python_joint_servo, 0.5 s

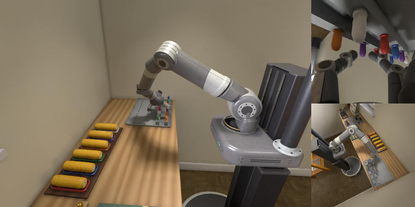R joints 10 57 -36 94 -36 59 13, 383 -477 76, -55 -48 -68, 66 -75 0, 26, tips 0 -26 176, 30 122 159, 0 23 178, -30 119 162. Torso joints 810. Base. Camera 413 692 660, 4 -90 -43, -100 -4 1
arm.servo_j([0.171, 0.989, -0.635, 1.634, -0.634, 1.031, 0.224])
arm.gripper.move(0.026)
arm.move_thumb(0.000, -0.026, 0.176)
arm.move_index(0.030, 0.122, 0.159)
arm.move_middle(0.000, 0.023, 0.178)
arm.move_ring(-0.030, 0.119, 0.162)
torso.move(0.810)
base.move(0.000, 0.000, 0.000)

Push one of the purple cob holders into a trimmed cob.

arm.servo_j([0.181, 1.002, -0.632, 1.636, -0.628, 1.009, 0.235])
arm.gripper.move(0.000)
arm.move_thumb(0.000, -0.017, 0.176)
arm.move_index(0.030, 0.125, 0.157)
arm.move_middle(0.000, 0.014, 0.178)
arm.move_ring(-0.030, 0.125, 0.157)
